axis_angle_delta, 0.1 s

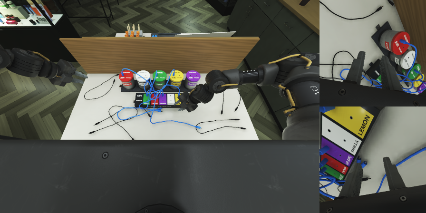R 425 -118 99, 14 40 -90, -70 -61 -38, 38. L 507 415 264, 43 -26 -86, 54 -69 48, 28. Base. Head 0 63. Camera 113 0 707, 46 0 -89, 0 -100 0

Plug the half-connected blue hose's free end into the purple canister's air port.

right position: -1.3 -1.2 -0.3; rotation: -0.34 -0.14 0.93 17.7
left position: 0.0 0.0 0.0
base: 0.0 0.0 0.0
